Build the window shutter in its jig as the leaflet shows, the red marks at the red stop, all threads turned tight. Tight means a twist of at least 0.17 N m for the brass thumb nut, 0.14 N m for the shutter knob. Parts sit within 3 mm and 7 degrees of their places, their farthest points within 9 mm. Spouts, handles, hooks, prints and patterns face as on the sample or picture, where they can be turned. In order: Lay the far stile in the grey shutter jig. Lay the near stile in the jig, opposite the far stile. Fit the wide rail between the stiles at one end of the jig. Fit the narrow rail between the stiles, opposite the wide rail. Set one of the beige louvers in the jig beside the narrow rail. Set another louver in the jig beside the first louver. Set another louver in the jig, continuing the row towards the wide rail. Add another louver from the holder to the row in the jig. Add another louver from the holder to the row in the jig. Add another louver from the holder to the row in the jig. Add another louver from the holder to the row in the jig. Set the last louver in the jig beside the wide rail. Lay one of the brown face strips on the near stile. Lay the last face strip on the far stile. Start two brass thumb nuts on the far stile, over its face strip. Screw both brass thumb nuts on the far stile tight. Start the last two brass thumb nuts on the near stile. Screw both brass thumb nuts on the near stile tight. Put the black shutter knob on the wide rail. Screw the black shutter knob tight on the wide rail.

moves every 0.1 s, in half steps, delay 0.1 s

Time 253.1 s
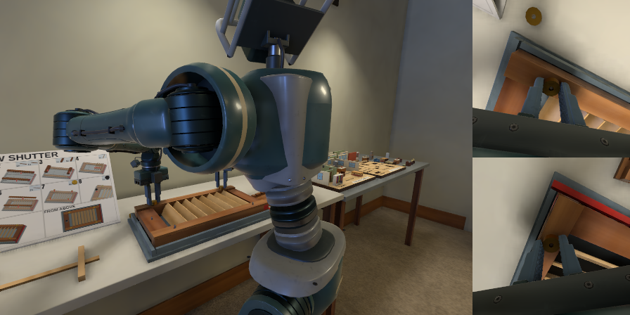C511 R484582488499600500593501463023e558530506 L425584446500600500571500570023e413512374

hold
hold
L500500500500502500514
hold
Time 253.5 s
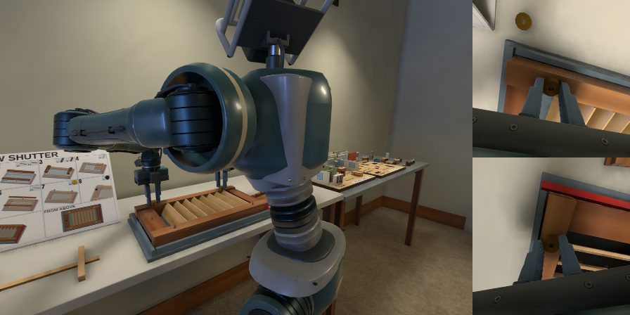C511 R485582488499600500588501453023e558531506 L425584446500600500578500562023e413512374

hold
hold
L500500500500494500500e500494500
L500500500500464500500e500494500
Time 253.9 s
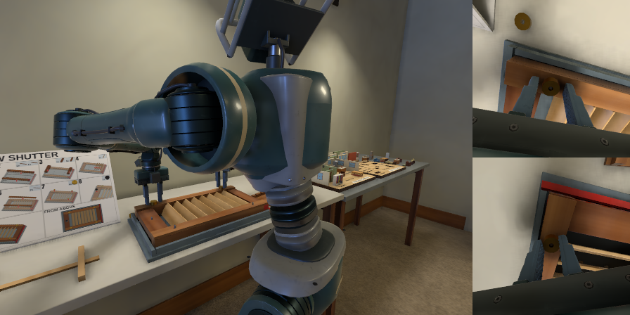C511 R485582488499600500588501453023e558531506 L425584446500600500579500562037e413511374

L500498500500430500500
L500496500500412500500
L500494500500410500500
L500496500500408500500
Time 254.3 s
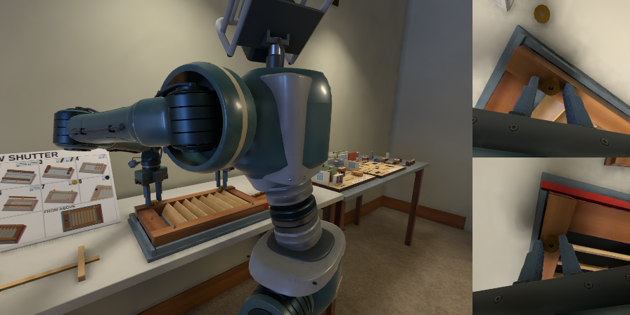C511 R485582488499600500588501453023e558530506 L425583446500600500539500592037e413511374

L498496501500414500500
L498498501500446500500
hold
L500500500500496500500
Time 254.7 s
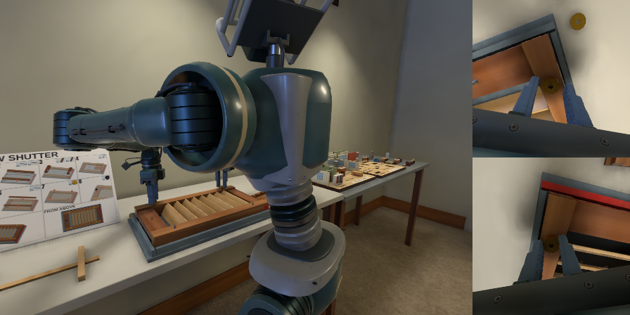C511 R485582488499600500588501453023e558530506 L425583446500600499492501600037e413511374

hold
hold
R498500501500502500514 L500500500500502500504
hold
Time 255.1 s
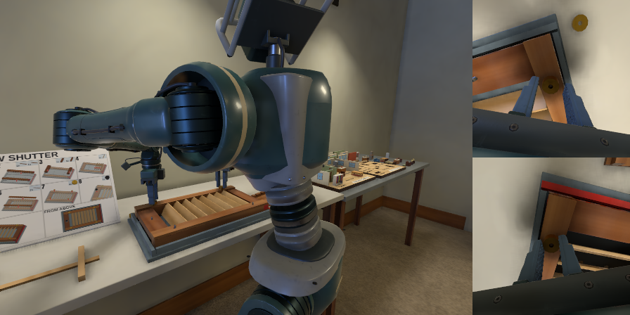C511 R485582488499600500588501453023e558530506 L425583446500600499490501600037e413511374

hold
hold
R502498499 L500498500
R500488500 L500486500
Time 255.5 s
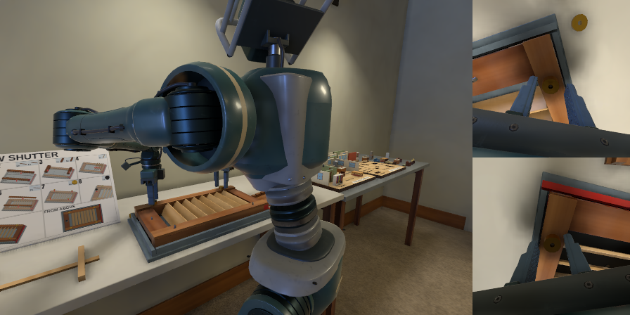C511 R484582489499600500588501452037e558530506 L425583446500600499491501600041e413511374

R501472502500498500500 L500472500500498500500
R505454503500494500500 L496460501500492500500
R514444506500490500500 L492456500500484500500
R536450514500472500500 L482470503500470500500
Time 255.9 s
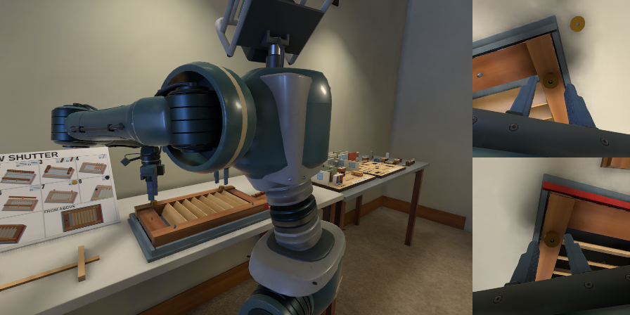C511 R485577489499600500589501454037e558528507 L424578446500600499489501599041e413508373

R561460523500454500500 L473490506500456500500
R578470530500442500500 L466502506500444500500
R586474534500436500500 L461506508500436500500e502496506
R585476533500436500500e592446480 L458508507500432500500e503500503
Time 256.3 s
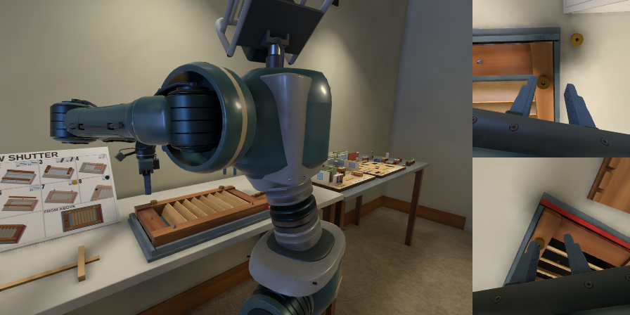C511 R496568493499600501598501481037e570521507 L419574447500600499460501592041e413507373

R580478530499440498500 L457508509500432500500e504504507
R569480527499448498500 L457508509500432500500
R556488520499458498500 L458512507500432500500
R538490516500470500500 L461510508501436502500
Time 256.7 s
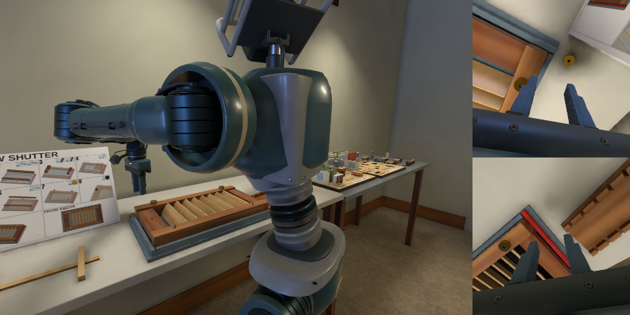C511 R513563500500600500597500524037e588510502 L410576449501600499421501561041e414507375

R524494509500480500500 L466512506501444502500
R512496505500490500500 L475526506500458500500
L480540504500472500500
L490538501500484500500
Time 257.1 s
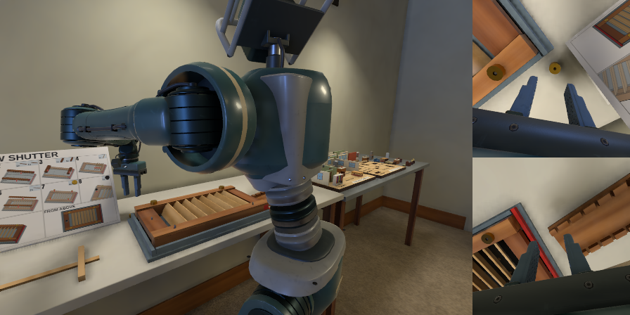C511 R519562502499600500592500540037e594506499 L403579450501600499403501524041e415510378

L496528501
L500516500
L500506500
hold
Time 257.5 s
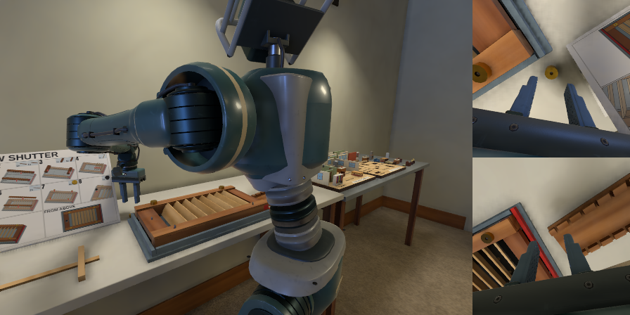C511 R519561502499600500592500540037e594506499 L402585450501600499401501517041e416513379

hold
L500510500
L501524502
L501538502
L500544500
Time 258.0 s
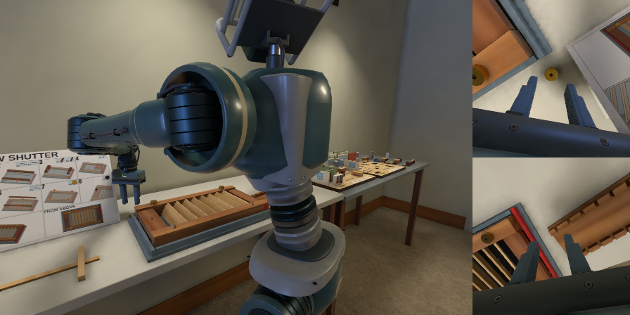C511 R519561502499600500592500539037e594506499 L401588450501600499402501518041e417514379

L499540498
L500534500
L500530500
L500526500
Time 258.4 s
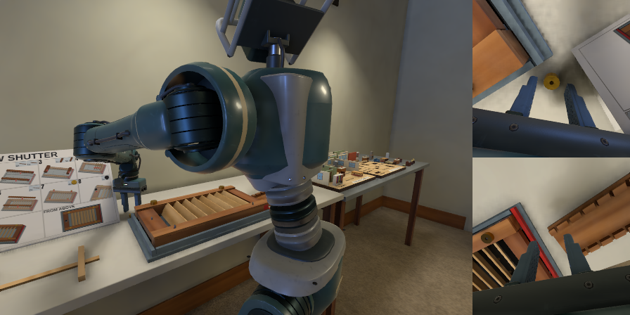C511 R519561502499600500592500539037e594506499 L402596451500600499402500518041e418519381

L498514499
L498506499
hold
hold
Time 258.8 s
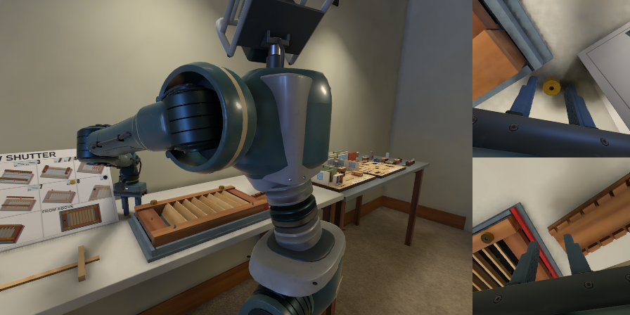C511 R519561502499600500592500539037e594506499 L402599451500600499402500518041e419521381

L500500500502500499460
hold
L500500500
hold
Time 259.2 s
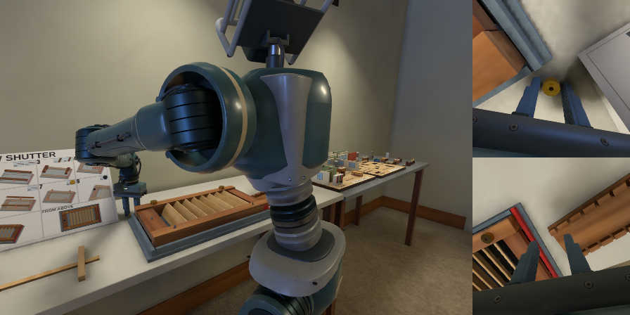C511 R519561502500600500592500539037e594506499 L402599450500600500402500518024e419521381

hold
hold
L500498500
L500486500
L500468500498500501500
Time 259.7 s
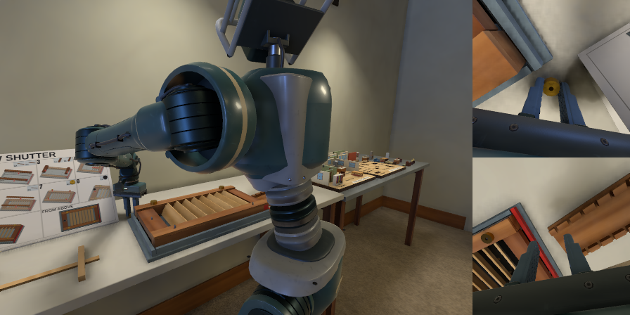C511 R519561502499600500592500539037e594506499 L402599450500600500402500518023e419521381

L501444496
L503424489500498500500
L501408470500496500500
R500500500 L502410453499494498500
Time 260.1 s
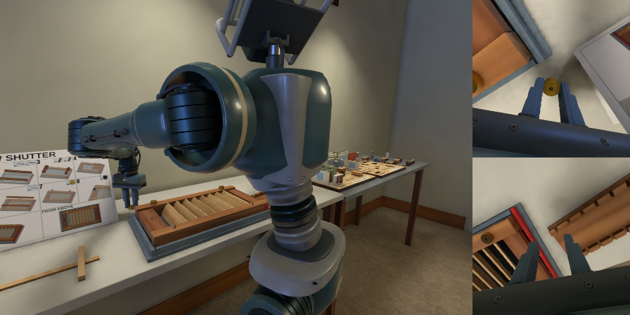C511 R519562502499600500592500539037e594506499 L402588450500600500401500517023e416514378

L504422432499492498500
L505436415500488500500
L506458402500486500500
L508474395499486498500
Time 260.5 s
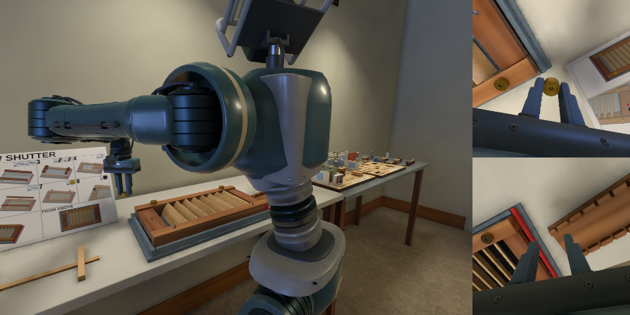C511 R519562502499600500592500539037e594506499 L402571436499600500401499511023e409505362

L507486391498486499500
L506490389498486499500e498484396
L506492389499486498500
L507492391499486498500
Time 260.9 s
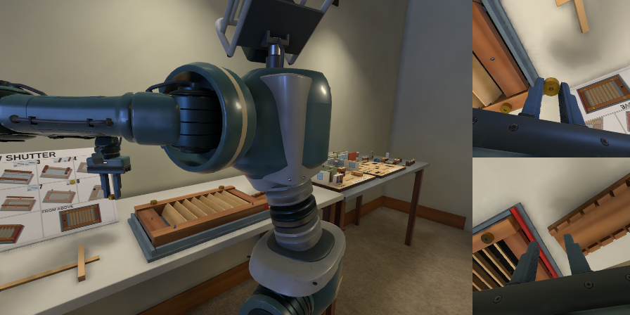C511 R519562502500600500592500539037e594506499 L404567411500600500400500500023e407500333

L508494389499486498500
L508494389499486498500
L506492389498486501500
L507492391498486501500
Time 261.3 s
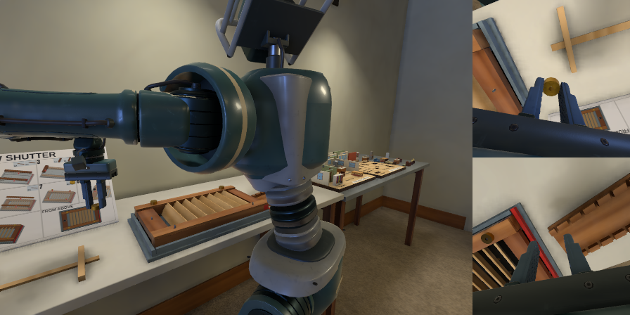C511 R519562502499600500592500539037e594506499 L405565391501600500400501491023e411501316

L506492396499486498500
L505492400499486498500
L505494415500488500500
L504496430498490501500
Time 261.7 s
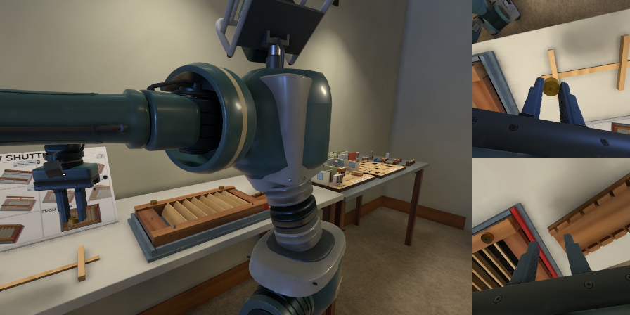C511 R519561502499600500592500539037e594506499 L407563369501600500402501481023e422503295

L502496451
L501496470500496500500
L502498487500498500500
L501500496
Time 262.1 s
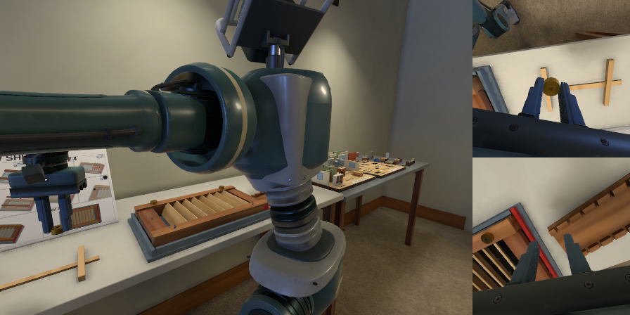C511 R519562502499600500592500539037e594506499 L408562357500600500403500476023e431504286

hold
hold
hold
hold
B499498500
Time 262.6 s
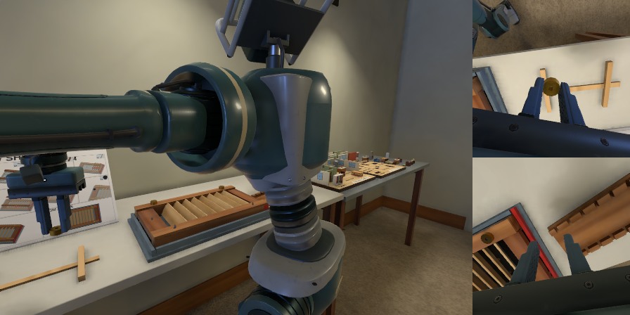C511 R519562502499600500592500539037e594506499 L408562357500600500403500475023e431504285

B498494500
B497489500
B496485500
B494481500
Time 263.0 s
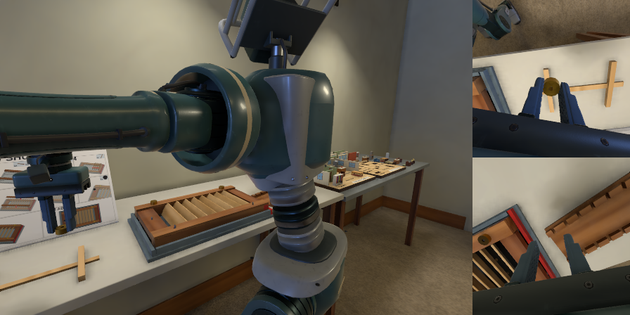C511 R522562505500600500592500539037e598506502 L411563359501600500403501475023e434504288

B493478500
B492474500
B492471500
B491469500
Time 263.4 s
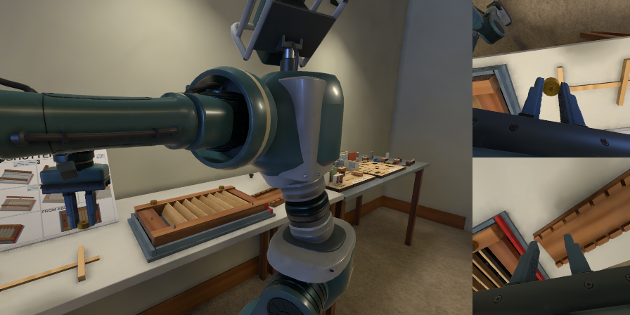C511 R531561511500600500592500539037e607506508 L420563366501600500403500475023e443504294

B490466500
B489464500
B488463500
B488462500
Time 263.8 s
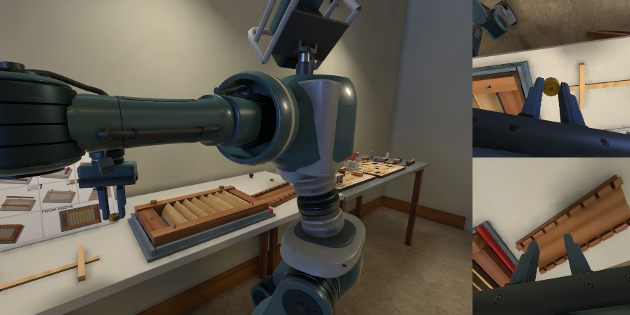C511 R542561519500600500592500539037e616506515 L431563374501600500403500475023e453504301

B488461500
B489461501
B489461501
B489463500
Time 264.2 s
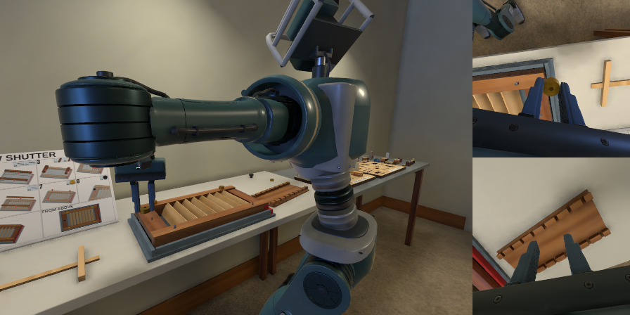C511 R556562529499600500592500540037e630506525 L445562384500600500403500475023e467504311

B488464500
B489466500
B490468500
B492471500
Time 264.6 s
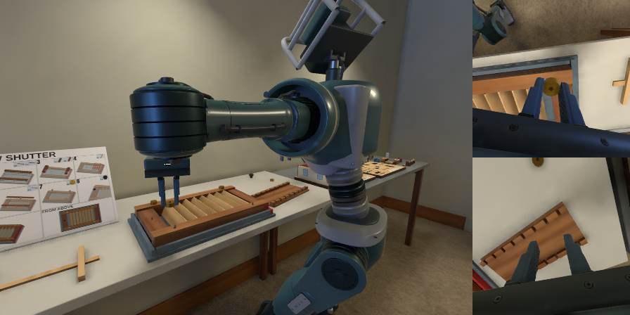C511 R570562539499600500592500540037e646506536 L459562394500600500403500475023e483504322

B492473500
B493476500
B494481500
B496485500
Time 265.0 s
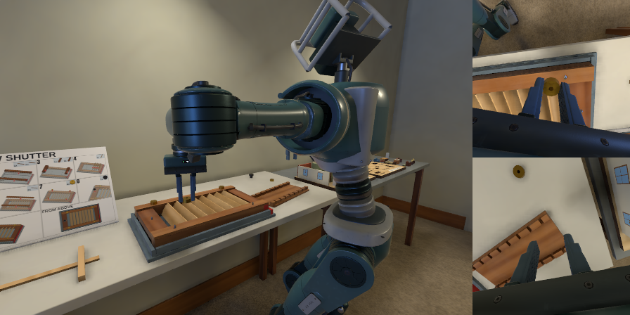C511 R578562545499600500592500540037e653506542 L467562400500600500403500475023e490504327

B497489500
B498493500
hold
hold
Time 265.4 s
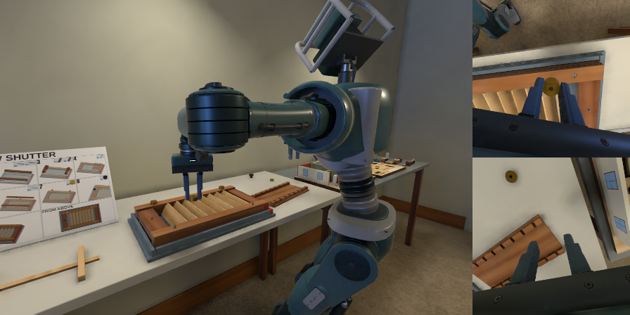C511 R582562548499600500592500540037e657506545 L471562402500600500403500475023e494504331

hold
hold
hold
R492506507500500500504
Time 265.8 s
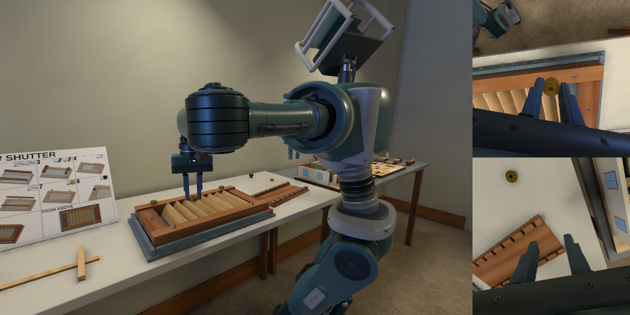C511 R581562548500600500592500540037e657506545 L471562402500600500403500475023e494504331

R481516514
R468530524500502500500
R456540534
R444550542500502500500
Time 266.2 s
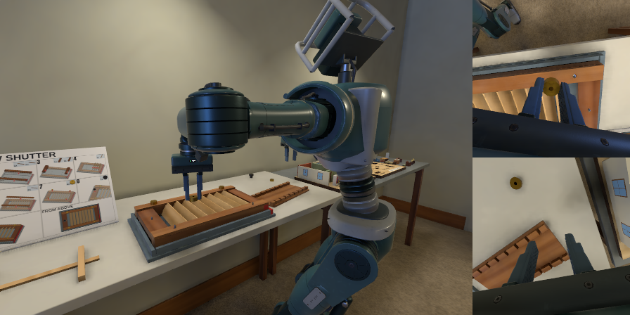C511 R576566551499600500592500539041e653509547 L471562402500600500403500475023e494504331

R437556546500504500500
R437556546
R443552545
R451542538502502501500
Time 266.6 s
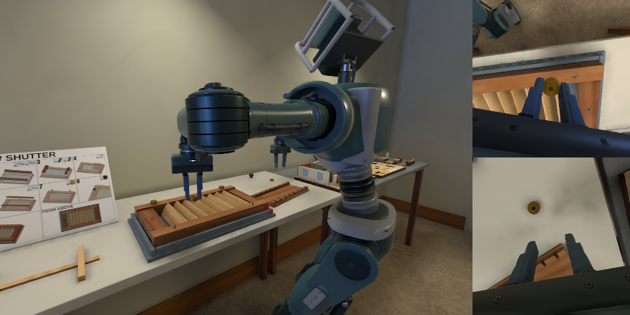C511 R563577561500600500593500537041e640519551 L471563402500600500403500475023e494504331

R459534531
R471524521
R483516513500502500500
R492506507
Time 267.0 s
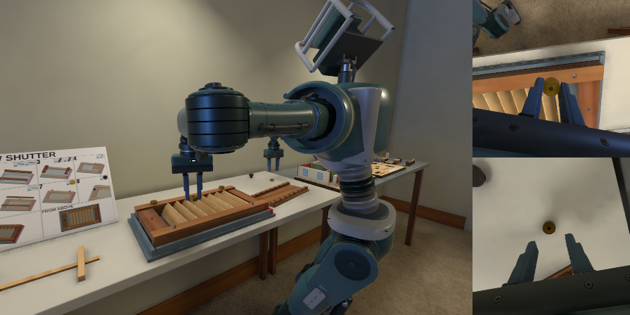C511 R555584567499600500593501536041e630524552 L471563402500600500403500475023e494504331

R497502503500500500500
hold
hold
R502512499
R502524499
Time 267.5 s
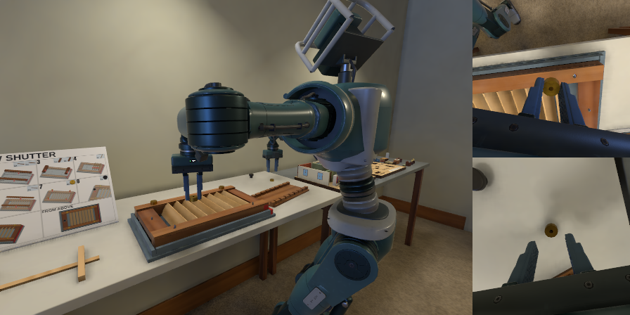C511 R555584567499600500593501536041e629525552 L471563402500600500403500475023e494504331

R499536498
R499542498
R500542500
R500536500
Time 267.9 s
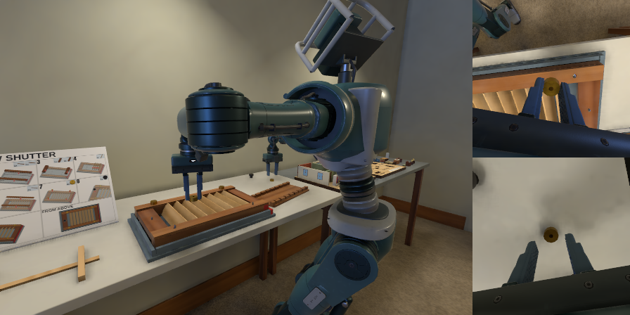C511 R555591567499600500593501536041e629527552 L471563402500600500403500475023e494504331

R500528500
R500522500
R500512500
R500504500
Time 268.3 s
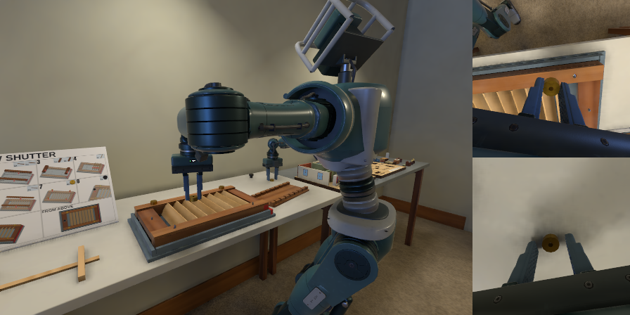C511 R555597567499600500593501536041e628530551 L471562402500600500403500475023e494504331

hold
hold
R500500500500500500460
hold
hold
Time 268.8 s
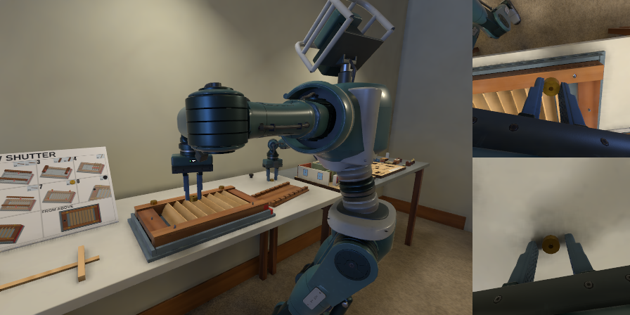C511 R555598567499600500593501536036e628530551 L471563402500600500403500475023e494504331

hold
hold
hold
R500492500 L500500500500496500500
R500478500 L498500501500488500500
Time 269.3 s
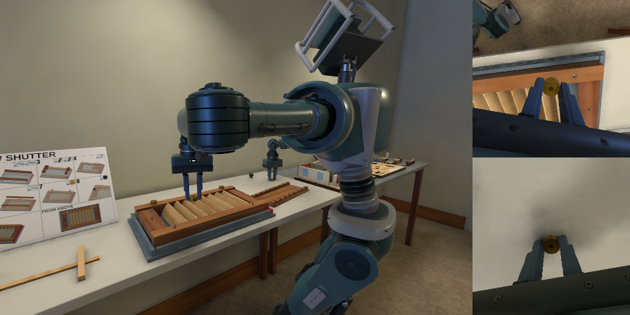C511 R555598567499600500593501536023e628530551 L471563402500600500403500475023e494504331

R497458497500496500500 L496500499500472500500
R495440489500486500500 L492500500500456500500
R492440475500470500500 L489500499500444500500
R488456460500454500500 L487500500500436500500
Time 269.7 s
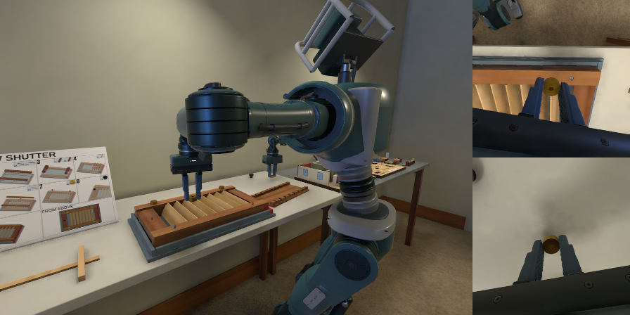C511 R554590566499600500592501540023e628527552 L470563402501600500410500457023e494504331

R484476448500442500500 L487500500500432500500
R481484445500436500500 L487498500500432500500
R481488443500432500500e485492505 L487498500500430500500
R480488441500432500500e482496503 L489500499500432500500
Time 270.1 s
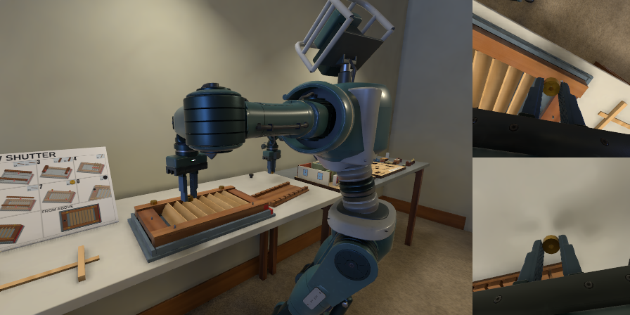C511 R551583555499600501565500576023e627525553 L467562402501600500445500416023e493504332

R480488441500432500500e480502502 L487500500500432500500
R482490441498432499500e475504501 L487500500500430500500
R482490443498432499500 L487500500500430500500
R482488443500432500500 L487500500500430500500
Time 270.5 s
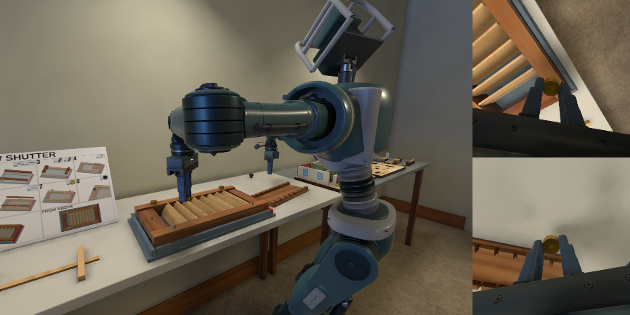C511 R548581544499600501526500597023e623526553 L465563402501600500486500401023e493504332

R480488441500430500500 L487500500500430500500
R481488443500432500500 L489500499500432500500
R481490443498432501500 L487500500500432500500
R480490441498432501500 L487500498500430500500
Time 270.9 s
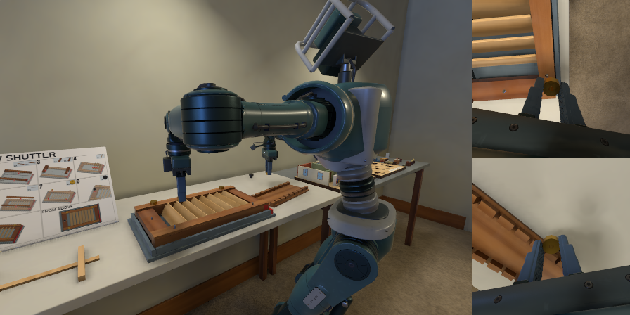C511 R544578532499600501476499597023e617526553 L462563402501600500536500407023e492504333

R480488441500432500500 L487500500500430500500
R482488441500432500500 L487500500500432500500
R482488443500432500500 L487500500500432500500
R482488443500432500500 L489500499500432500500
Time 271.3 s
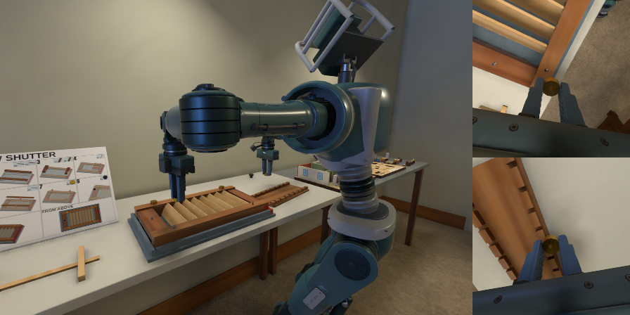C511 R540576519499600500432499573023e609527552 L459563402501600500577499436023e491504334

R482490441500432500500 L489500499500438500500
R480490441500432500500 L491504499500448500500
R480488441499432498500 L494518500500460500500
R482488441499432498500 L496536501500474500500
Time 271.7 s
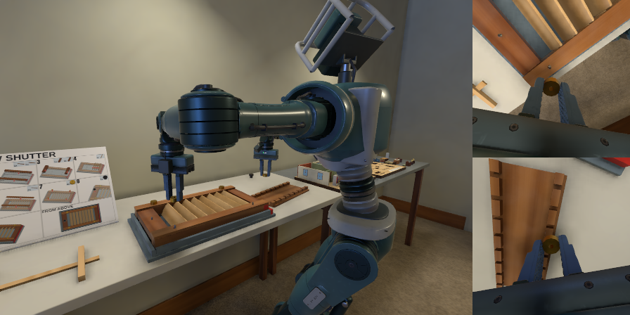C511 R537574507498600500405498531023e598527551 L457563401501600500597499476023e491505334

R480488441498432501500 L498542501500486500500
R482490443498432501500 L499536498
R482488443500432500500 L499522498
R480488441500432500500 L500510500
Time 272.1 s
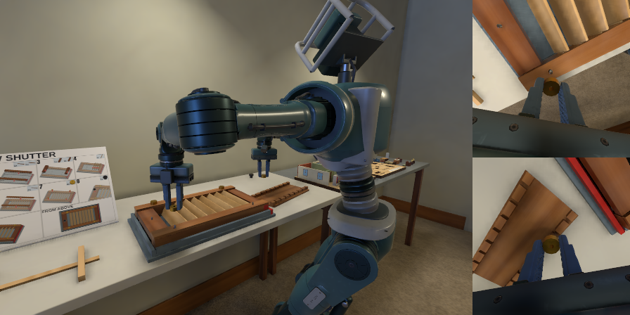C511 R533572495499600499402499482023e587527547 L456571401501600500599499488023e490506335

R480488441500432500500
R481488443500432500500
R482490443500432500500
R482490441500430500500
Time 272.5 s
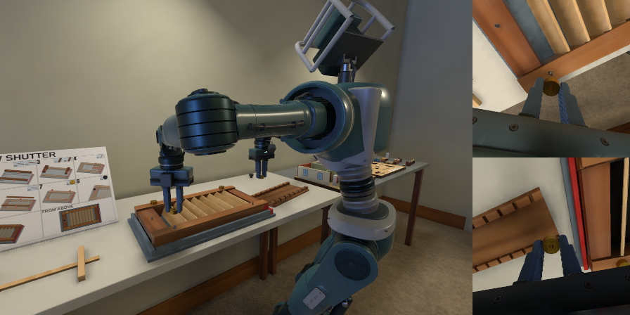C511 R529569482499600500422499437023e575525541 L456572401501600500599499488023e490506335

R482488443498432501500
R481488443498432501500
R481488443500432500500
R482488441500432500500
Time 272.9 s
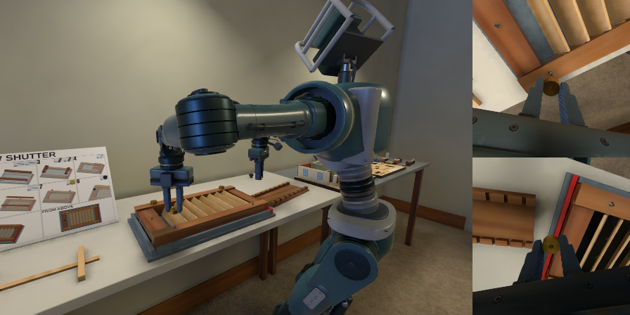C511 R525567468500600500469499405023e562521532 L456572402501600500599499488023e490506335

R482488443500432500500
R480490441500432500500
R480490441498432501500
R483488445498434501500
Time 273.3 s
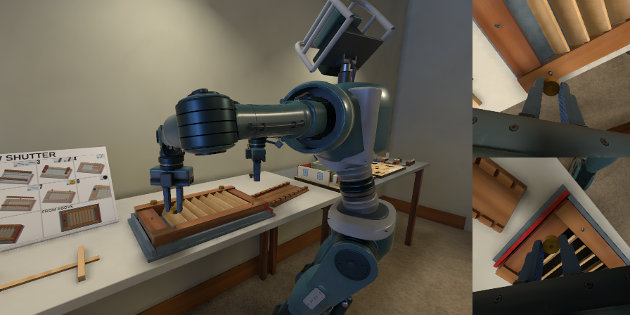C511 R522565458500600500513500401023e555518524 L456572401501600500599499488023e490506335

R485490450500440500500
R487496456501448502500
R489512466500460500500
R494532479500474500500
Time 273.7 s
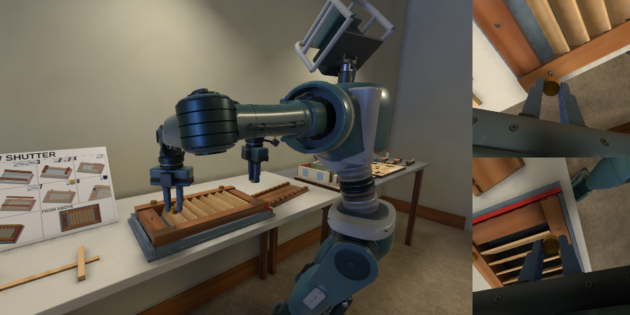C511 R519563446499600500557500418023e548516514 L456572401501600500599499488023e490506335

R496542489500486500500
R499536496
R499522498
hold
